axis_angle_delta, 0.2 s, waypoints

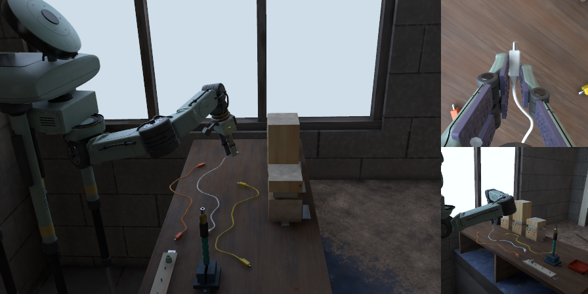R 649 283 83, 19 18 -97, 71 -71 1, 11. Base. Camera 1039 -1153 768, -26 87 -41, 96 27 -5

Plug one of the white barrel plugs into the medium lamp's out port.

position: 2.2 0.4 -0.1; rotation: 0.00 0.00 -1.00 9.5; gripper: 0.0
base: 0.0 0.0 0.0
